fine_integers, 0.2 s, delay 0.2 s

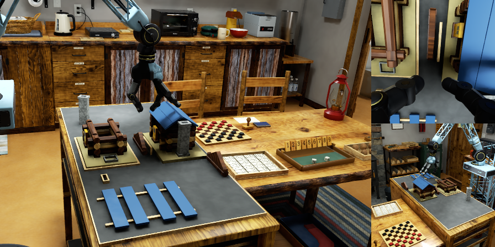R 645 -92 1077, 2 0 -100, 100 0 2, 27, tips 0 -26 176, 30 116 164, 0 24 178, -30 119 162. Camera 226 -1469 1564, 37 86 -36, 93 -37 7
64478,-9153,107690,22082,22139,285,2667,0,-2595,17553,3034,11620,16422,0,2402,17796,-3034,11877,16216

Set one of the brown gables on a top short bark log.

72426,-15451,107464,21986,22051,263,2787,0,-2661,17574,3034,12170,15920,0,2460,17812,-3034,12191,15904
